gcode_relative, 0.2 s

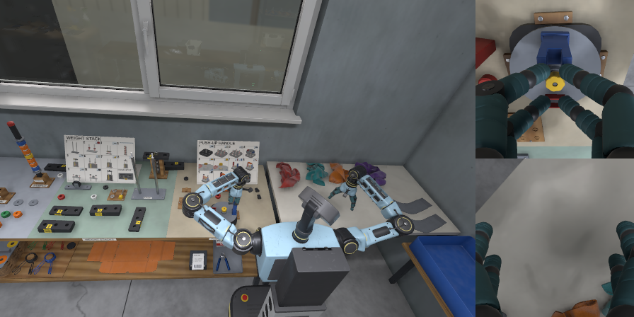R 377 -382 207, 0 0 -100, 65 76 0, 112, tips 19 -66 131, 19 66 131, -19 66 131, -19 -66 131. L 424 241 134, 2 10 -99, -100 5 -1, 7, tips 19 12 130, 19 -12 131, -19 -12 131, -19 12 131. Base. Camera -508 393 1236, 76 -12 -64, -7 -99 10

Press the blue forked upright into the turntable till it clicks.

T1 G91 G1 X-0.4 Y-0.6 Z-0.1
T2 G91 G1 X-0.2 Y-0.8 Z-4.8 A0.0 B0.0 C0.0 S8.8
